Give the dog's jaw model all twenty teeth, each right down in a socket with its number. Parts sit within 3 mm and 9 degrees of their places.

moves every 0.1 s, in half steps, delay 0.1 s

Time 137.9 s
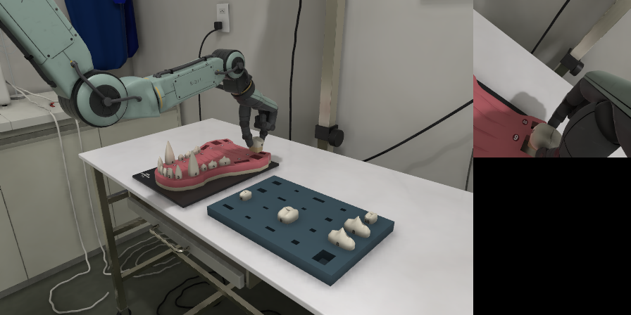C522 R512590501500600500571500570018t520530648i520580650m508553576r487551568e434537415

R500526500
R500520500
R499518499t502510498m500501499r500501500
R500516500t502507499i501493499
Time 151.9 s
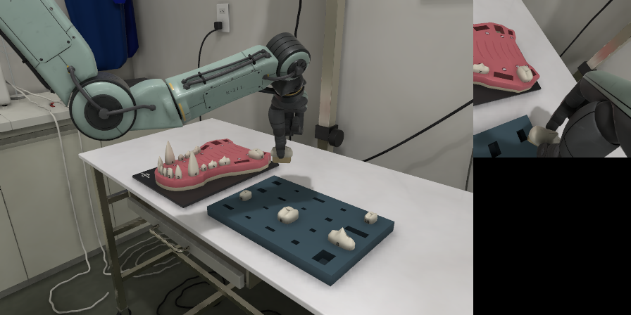C522 R524580460501600499517501598009t520536648i521574650m508554576r487551567e445537397

R428500604501460501500
R430500602501460501500
R435506597501464501500
R444516583501468501500
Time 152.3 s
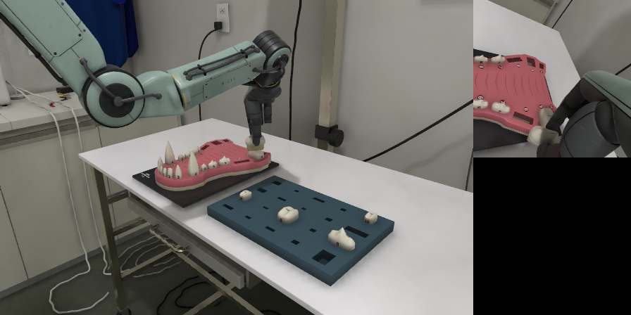C522 R509580482501600499487501599009t520536648i521574650m508554576r487551567e445534407

R461526558501478501500
R480532528501490501500
R493528510503496500500
hold
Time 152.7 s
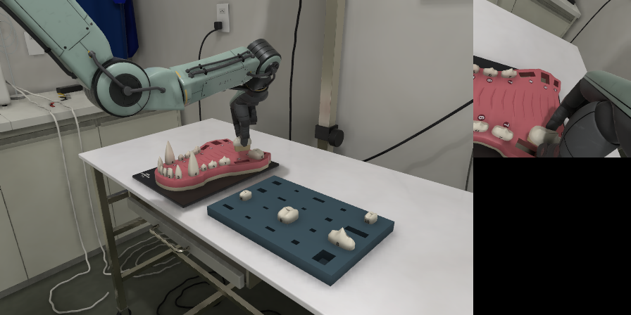C522 R502586493500600499474501596009t520536648i521574650m508554576r487551567e445532414

hold
hold
hold
R500514497500498500500
R497528494
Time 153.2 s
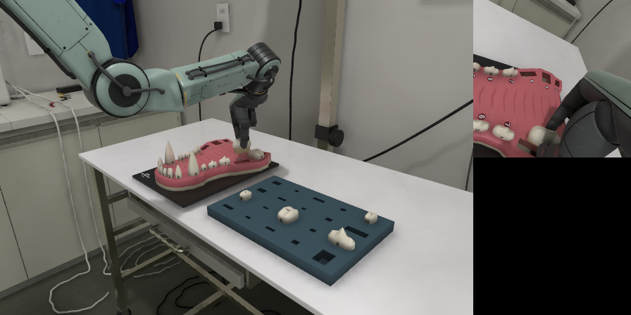C522 R502587493500600500473500596009t520536648i521574650m508554576r487551567e445532414

R497532494500498500500
R500530497500498500500
R500526500
R500522500
